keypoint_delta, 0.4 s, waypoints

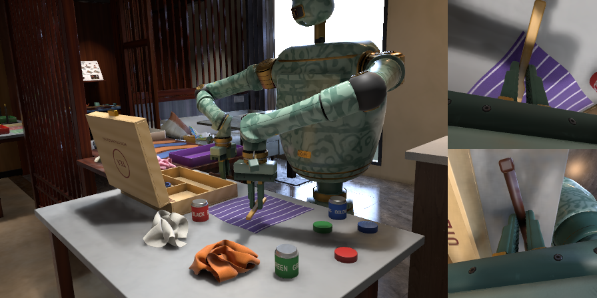R -15 402 1396, 0 100 0, 60 0 80, 12. L 73 369 982, -1 100 -1, -94 0 34, 12. Base. Camera 437, -1 21 98, 100 5 0

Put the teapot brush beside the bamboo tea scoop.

R500491500503500504498500496 L513499547502499493497499511 B500500500
